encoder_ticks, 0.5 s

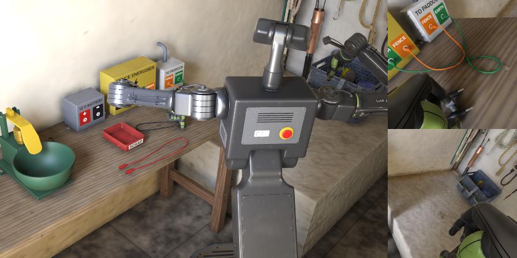R joints 108 96 -72 133 88 -89 58, 341 -362 321, 5 16 -99, 95 -31 0, 15, tips 15 26 124, 15 69 125, 6 43 74, -10 40 66, -21 39 60. L joints 72 61 -103 117 28 -52 96, 458 215 15, 3 -22 -98, -99 -16 1, 0, tips 15 -35 124, 16 -57 126, 6 -44 66, -9 -40 58, -21 -40 53. Torso joints 392. Base. Camera -1332 509 1181, 82 -16 -55, -14 -99 8
3273,3139,1233,3563,3044,1033,2707,15,15,26,124,15,69,125,6,43,74,-10,40,66,-21,39,60,2871,2737,873,3383,2366,1455,3140,0,15,-35,124,16,-57,126,6,-44,66,-9,-40,58,-21,-40,53,392,0,0,2048

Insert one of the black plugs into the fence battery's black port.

3273,3139,1233,3563,3044,1033,2707,14,15,26,124,15,68,125,6,43,74,-10,40,66,-21,39,59,2895,2765,905,3426,2410,1356,3186,1,18,-46,121,18,-46,123,6,-45,63,-10,-42,56,-21,-41,52,393,0,0,2048
